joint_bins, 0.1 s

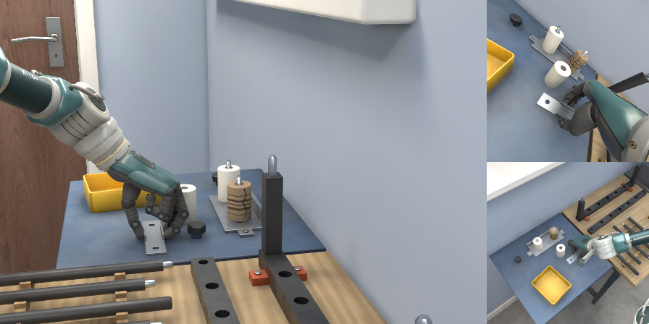R joints 24 109 -46 135 46 -48 80, 383 -371 815, 0 1 -100, 93 -36 0, 25, tips 15 25 124, 24 65 125, 6 65 125, -10 43 56, -22 42 51. Torso joints 562. Base. Camera 10 -1204 1197, 52 80 -29, 84 -54 0

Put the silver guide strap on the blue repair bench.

128 128 127 128 127 128 128 26 127 121 130 128 132 129 128 131 129 128 128 128 128 128 128 128 128 128 128
